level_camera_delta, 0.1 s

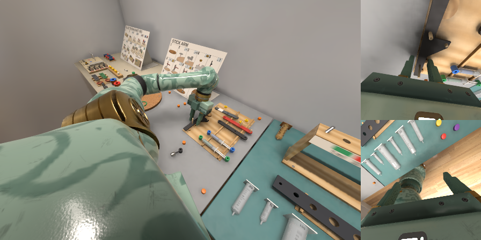R 291 203 -194, 0 100 0, 41 0 -91, 110. L 72 432 416, -18 96 -19, 69 -1 -73, 34. Base. Head 66 46. Camera 459, 0 72 70, 100 0 0

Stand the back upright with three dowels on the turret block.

R500500500 L499501500501500500466 B500500500
